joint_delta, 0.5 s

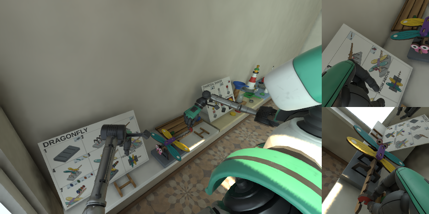R joints 43 46 -38 86 93 -78 -67, 490 -204 917, 2 7 -100, 6 100 7, 0, tips 15 40 124, 16 56 125, 7 45 63, -10 43 56, -22 42 51. L joints 41 63 -36 112 71 -65 0, 486 230 992, 0 0 -100, -81 59 0, 6, tips 15 -32 124, 15 -62 126, 6 -44 74, -10 -40 66, -21 -39 60. Torso joints 312. Base. Camera 54 424 1498, 65 -56 -51, -63 -77 4

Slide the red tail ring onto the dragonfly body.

R488493497486495512473500t502509497i501491497m500500500r500500500l501499501 L500500500500500500500499t500500500i500500500m500500500r500500500l500500500
